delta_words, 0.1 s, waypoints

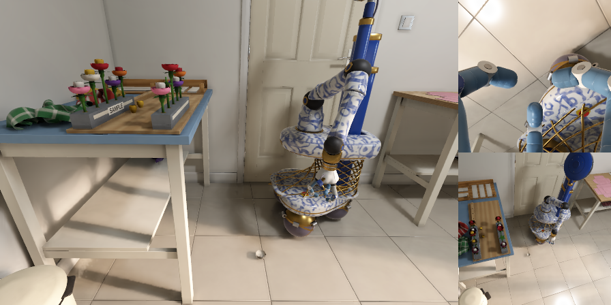R 428 575 849, 0 100 0, -33 0 95, 40, tips 0 -28 133, 24 14 133, -24 14 133. Base. Camera 1015, 0 39 92, 100 -1 0

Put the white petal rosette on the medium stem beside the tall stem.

R down 27 open 1t500500500i501500500m500500499 B500500500
